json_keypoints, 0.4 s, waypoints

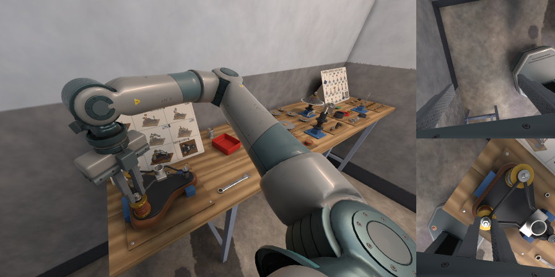R 438 -51 136, 0 -1 -100, 37 -93 1, 21. L 384 489 185, 0 -1 -100, -16 -99 1, 128. Base. Head -38 35. Camera 123 -53 488, 65 -51 -57, -62 -79 0
{"right": {"points": [437.8, -50.8, 256.1, 430.5, -32.4, 136.0, 445.5, -70.3, 136.2]}, "left": {"points": [384.7, 489.8, 305.4, 372.8, 415.8, 186.0, 396.0, 562.0, 184.8]}, "base": [0.0, 0.0, 0.000], "head": [-0.668, 0.603]}

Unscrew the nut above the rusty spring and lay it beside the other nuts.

{"right": {"points": [437.8, -51.0, 255.6, 451.4, -35.9, 135.6, 424.4, -66.5, 135.7]}, "left": {"points": [383.8, 490.9, 305.8, 372.8, 415.6, 187.1, 394.8, 561.9, 184.6]}, "base": [0.1, 0.2, 0.001], "head": [-0.667, 0.603]}
